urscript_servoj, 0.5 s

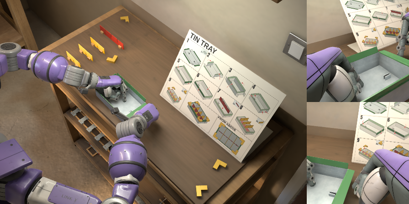R joints 104 65 -78 113 -126 41 -106, 579 -171 58, 15 50 -85, 99 -9 12, 0, tips 21 44 80, 18 47 124, 6 44 74, -10 40 66. L joints 98 33 -78 105 31 -48 78, 585 -49 28, 15 -47 -87, -94 19 -27, 0, tips 21 -44 80, 17 -47 124, 6 -44 74, -10 -40 66. Torso joints 329. Base. Camera 97 -784 1184, 39 45 -80, 74 -67 -1
servoj([1.8103, 1.1351, -1.3586, 1.9772, -2.2015, 0.7190, -1.8476]) # right
rq_move(255) # right
set_thumb([0.021, 0.044, 0.080]) # right
set_index([0.018, 0.047, 0.124]) # right
set_middle([0.006, 0.044, 0.074]) # right
set_ring([-0.010, 0.040, 0.066]) # right
servoj([1.7187, 0.5694, -1.3594, 1.8330, 0.5368, -0.8433, 1.3578]) # left
rq_move(255) # left
set_thumb([0.021, -0.044, 0.080]) # left
set_index([0.017, -0.047, 0.124]) # left
set_middle([0.006, -0.044, 0.074]) # left
set_ring([-0.010, -0.040, 0.066]) # left
set_torso([0.329])
set_base([0.000, 0.000, 0.0000])

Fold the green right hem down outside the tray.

servoj([1.8175, 1.0990, -1.3415, 1.9778, -2.2111, 0.7628, -1.8282]) # right
set_thumb([0.022, 0.044, 0.081]) # right
set_index([0.017, 0.047, 0.124]) # right
set_middle([0.006, 0.043, 0.074]) # right
servoj([1.7002, 0.5517, -1.3811, 1.7942, 0.5384, -0.8351, 1.3492]) # left
set_thumb([0.021, -0.045, 0.080]) # left
set_index([0.015, -0.056, 0.127]) # left
set_middle([0.006, -0.044, 0.075]) # left
set_base([0.000, 0.000, 0.0005])
